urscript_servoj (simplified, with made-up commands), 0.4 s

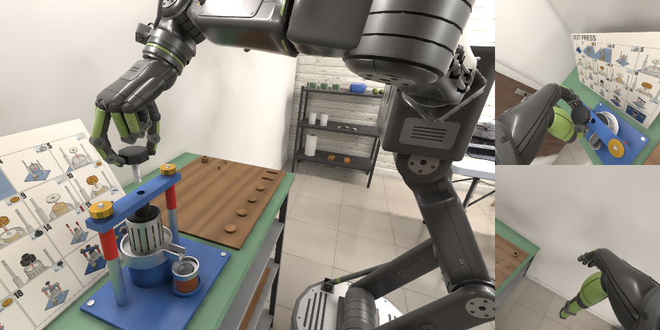R joints 119 43 -86 87 -96 89 -137, 547 -220 416, 0 0 -100, 100 0 0, 96, tips 15 -12 123, 21 106 124, 4 106 125, -13 107 122, -28 104 102. L joints 127 67 -122 89 67 -91 87, 493 525 262, 0 -1 -100, -34 -94 1, 39, tips 15 -20 124, 24 -74 126, 6 -73 125, -10 -42 56, -22 -42 51. Torso joints 454. Base. Camera 193 816 416, 32 -85 -41, -93 -37 4
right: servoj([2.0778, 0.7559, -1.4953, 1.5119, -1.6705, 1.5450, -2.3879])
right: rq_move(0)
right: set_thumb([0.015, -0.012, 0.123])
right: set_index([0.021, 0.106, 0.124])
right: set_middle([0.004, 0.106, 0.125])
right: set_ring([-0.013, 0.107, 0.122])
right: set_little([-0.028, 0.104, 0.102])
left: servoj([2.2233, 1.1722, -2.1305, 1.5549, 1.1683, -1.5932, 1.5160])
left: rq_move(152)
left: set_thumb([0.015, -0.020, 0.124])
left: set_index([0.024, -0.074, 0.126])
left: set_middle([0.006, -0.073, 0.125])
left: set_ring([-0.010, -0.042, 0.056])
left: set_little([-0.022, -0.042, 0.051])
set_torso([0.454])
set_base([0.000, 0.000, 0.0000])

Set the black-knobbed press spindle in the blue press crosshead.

left: servoj([2.2366, 1.1736, -2.1764, 1.5681, 1.1665, -1.5701, 1.5377])
left: rq_move(191)
left: set_thumb([0.019, -0.046, 0.117])
left: set_index([0.022, -0.059, 0.123])
left: set_middle([0.006, -0.061, 0.121])
left: set_ring([-0.011, -0.042, 0.057])
set_base([0.000, 0.000, -0.0003])
